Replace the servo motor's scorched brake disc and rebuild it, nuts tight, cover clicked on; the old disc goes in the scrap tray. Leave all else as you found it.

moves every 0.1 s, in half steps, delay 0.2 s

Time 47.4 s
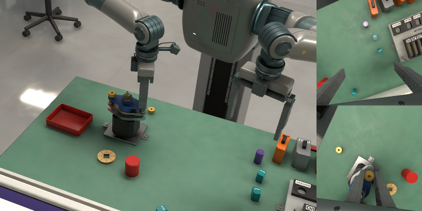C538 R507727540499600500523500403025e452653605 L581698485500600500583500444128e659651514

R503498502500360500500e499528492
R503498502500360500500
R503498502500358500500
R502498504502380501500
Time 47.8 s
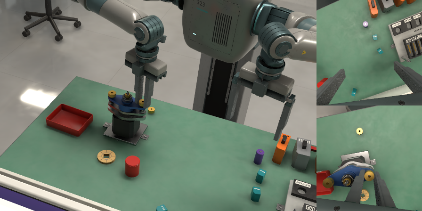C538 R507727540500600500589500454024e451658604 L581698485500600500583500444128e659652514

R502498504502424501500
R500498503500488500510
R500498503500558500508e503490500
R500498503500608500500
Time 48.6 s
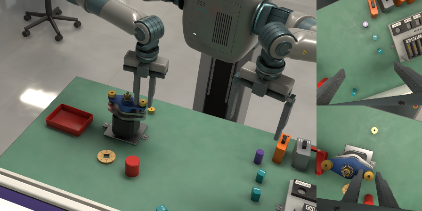C538 R507727540500600500590500455033e451657604 L581698486500600500583500444128e659651514

R499498504497640500500
R499498504497640500500e508474503
R499498504498640499500
R500498503498642499500
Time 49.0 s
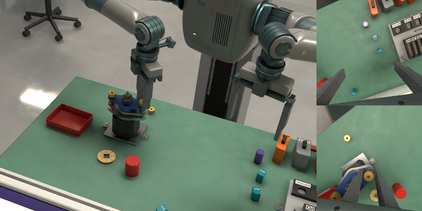C538 R507727540499600500525500403033e452652605 L581698485500600500583500444128e659651514

R499498502498642499500e513470502
R499498502500642500500
R500498503500642500500
R500498503500644500500e518464503
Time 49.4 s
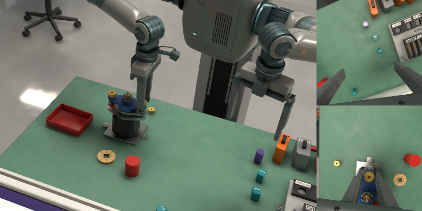C538 R507727540500600500443500418033e454646606 L581698485500600500583500444128e659652514

R499498504497646500500
R500496503497648500500
R500498503497648500500
R499498502500648500500e528458502
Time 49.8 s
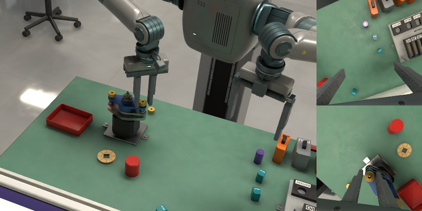C538 R507727540499600500400499491033e457639607 L581698485500600500583500444128e659651514

R498498503500648500500
R499496502500648500500
R500498503500648500500
R500498503497648500500
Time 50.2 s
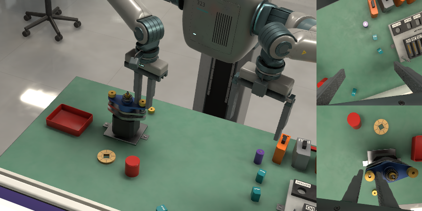C538 R507727540500600500431499573033e463631608 L581698485500600500583500444128e659651514

R499498504499648502500e548450502
R499496504499644502500
R499496502500608500500
R499498502498556499468
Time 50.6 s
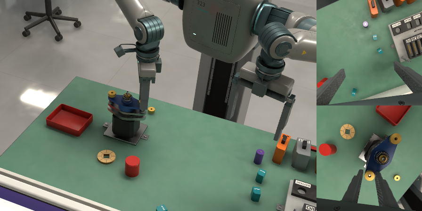C538 R507727540499600500514500599033e470623608 L581698486500600500583500444128e659651514

R499500502500480500500
R498500503500414500500
R498500503500372500500
R498500503500354500500
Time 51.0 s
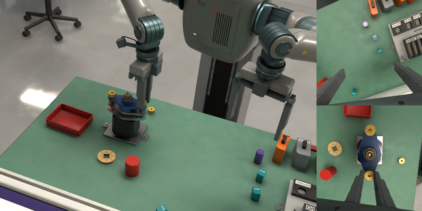C538 R507727540499600500538500593024e471622608 L581698485500600500583500444128e659651514

R499500502501350498500
R499500502501350498500e460556491
R497500500501350498500
R498500499500350500500
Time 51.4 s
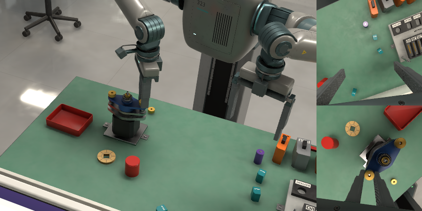C538 R507727540499600500455500589024e463631608 L581698486500600500583500444128e659651514

R498500499500350500500
R498500499500350500500e477550491
R501500498500352500500
R501500498500354500500
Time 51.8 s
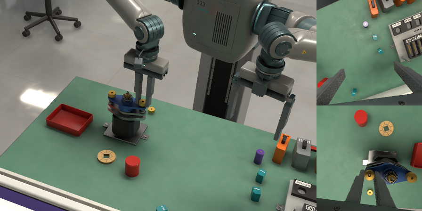C538 R507727541499600500402499521024e458639607 L581698486500600500583500444128e659651514

R501500498501356498500
R503500500500356497500e483542493
R503500500500356497500
R504500498500356497500
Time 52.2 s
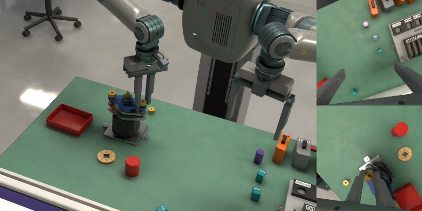C538 R506726541499600501421499439024e455646606 L581698486500600500583500444128e659652514

R504500501501356498500
R504500501501356498500e491538491
R506498502501356498500
R506498502501356498500
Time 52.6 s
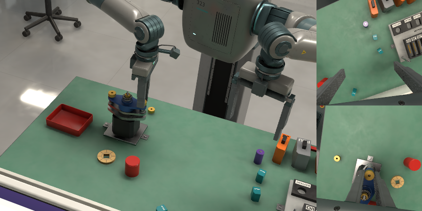C538 R506726540499600500494500400024e452652605 L581698486500600500583500444128e659651514

R505498503501356498500e497532491
R505498503503356500500
R505498503503356500500
R504498505503358500500
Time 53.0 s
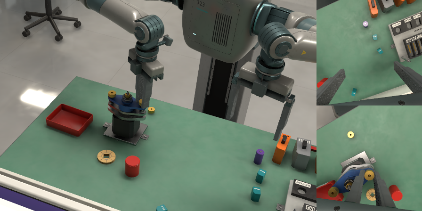C538 R506726540499600499572500431024e451656605 L581698485500600500583500444128e659651514

R504498505503368500500e497528493
R504498505503408500500
hold
hold
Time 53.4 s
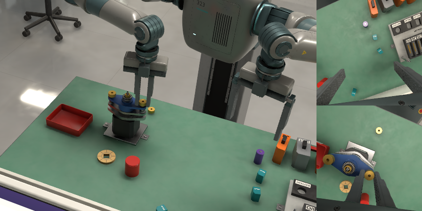C538 R507726540500600499600500505024e450661604 L581698485500600500583500444128e659651514

hold
hold
R501500506500546500510
R501502506500594500508
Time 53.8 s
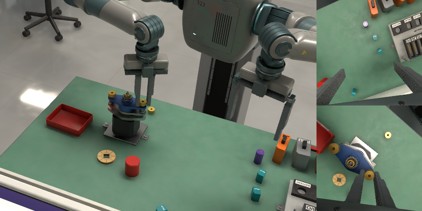C538 R507726540500600500599500516024e450661604 L581698485500600500583500444128e659651514

R501502506500628500500e508480499
R499500502500638500500
R499498502500640500500
R499498502498640499500
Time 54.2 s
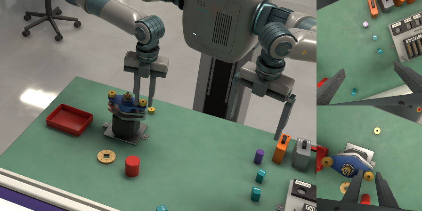C538 R507727540499600500593501463032e451658604 L581698486500600500583500444128e659651514

R499498504498640499500e505476503
R499498504498642499500
R499496504500642500500
R499498502500642500500e512472501
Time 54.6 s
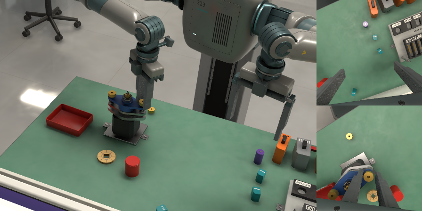C538 R507727540500600500533500406032e452653605 L581698485500600500583500444128e659651514

R499498502500640500500
R499498502497640500500
R499498504497640500500e514466505
R500498503497640500500
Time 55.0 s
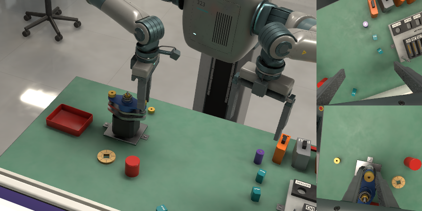C538 R507727540500600501450500413032e454648606 L581698485500600500583500444128e659651514

R500498503498642499500
R500496503500644500500
R499498504500646500500e523462502
R499498502500648500500
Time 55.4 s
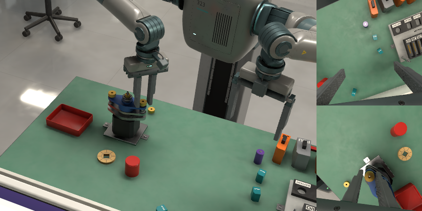C538 R507727540500600500402499481032e456642607 L581698486500600500583500444128e659651514

R499498502498648499500
R500498503498648499500
R499496504499648502500e536452501
R499498504500648500500
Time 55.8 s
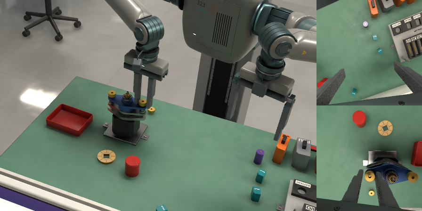C538 R507727540500600500424500564032e461634608 L581698485500600500583500444128e659651514

R499496502500648500500
R500498503500648500500
R499498502499628502500
R499498502499582502500
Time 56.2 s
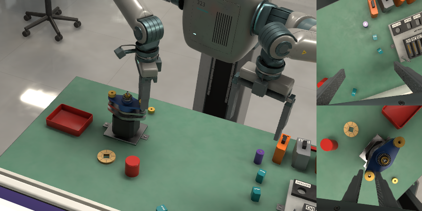C538 R507727540500600500503500600032e468625608 L581698486500600500583500444128e659651514

R499498502500520500468
R499498504500446500500
R499500504500392500500e466540493
R498500503500362500500
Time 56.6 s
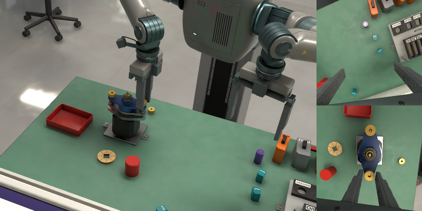C538 R507727540499600500543500590025e470623608 L581698486500600500583500444128e659651514

R498500503500352500500
R499500502501350498500
R499500502501350498500
R498500499501352498500e470552491
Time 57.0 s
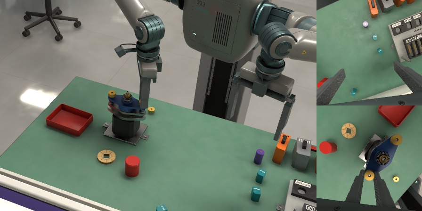C538 R507727540499600500465500594024e463631608 L581698486500600500583500444128e659651514

R498500499500352500500
R498500499500352500500
R501500498500352500500
R501500498500354500500e481544492
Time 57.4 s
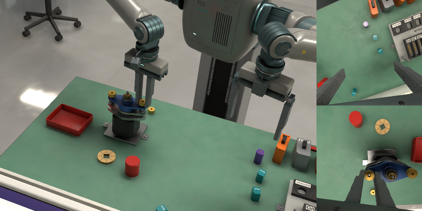C538 R507727541499600500405499531024e458639607 L581698486500600500583500444128e659651514

R501500498498356499500
R503500500500356497500
R503500500500358497500
R503500500501358498500e490536493
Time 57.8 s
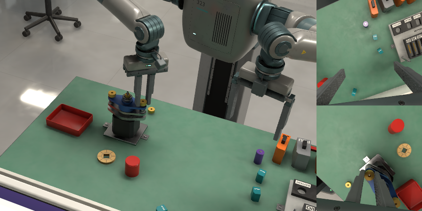C538 R506727541499600500415499447024e454646606 L581698486500600500583500444128e659651514

R504500501501358498500
R504498501501358498500
R504498501501358498500
R506498502501358498500e493534493
